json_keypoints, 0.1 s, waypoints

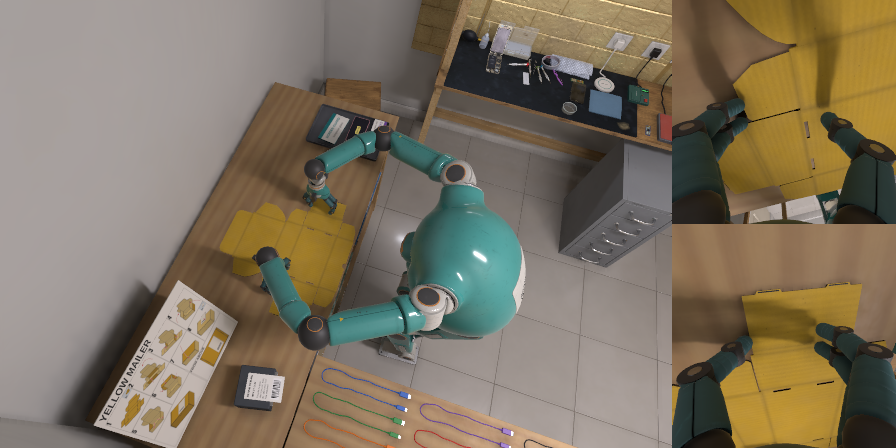R 527 -130 22, -12 2 -99, -99 2 12, 70, tips 0 -44 146, 12 43 147, -12 43 147. L 569 203 22, -3 -11 -99, -27 -96 11, 83, tips 0 50 145, 12 -51 147, -12 -49 146. Base. Camera 244 689 1510, 12 -45 -88, -94 -33 4
{"right": {"points": [542.1, -132.1, 140.8, 572.0, -130.5, 16.2, 482.9, -128.9, 27.2], "thumb": [0.0, -44.4, 145.5], "index": [11.5, 42.6, 146.7], "middle": [-11.5, 42.6, 146.7]}, "left": {"points": [572.9, 216.2, 141.6, 555.2, 153.7, 28.3, 583.0, 252.5, 16.5], "thumb": [0.0, 50.5, 145.4], "index": [11.5, -50.6, 146.5], "middle": [-11.5, -49.4, 146.5]}, "base": [0.0, 0.0, 0.000]}

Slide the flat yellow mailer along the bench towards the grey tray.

{"right": {"points": [526.4, -155.9, 140.7, 555.4, -154.4, 15.8, 466.1, -152.0, 27.6], "thumb": [0.0, -44.3, 146.0]}, "left": {"points": [557.0, 192.7, 141.5, 540.0, 130.4, 28.0, 568.5, 228.9, 16.5], "thumb": [0.0, 51.2, 145.0], "index": [11.5, -49.3, 146.6], "middle": [-11.5, -49.3, 146.7]}, "base": [0.0, -0.6, 0.000]}
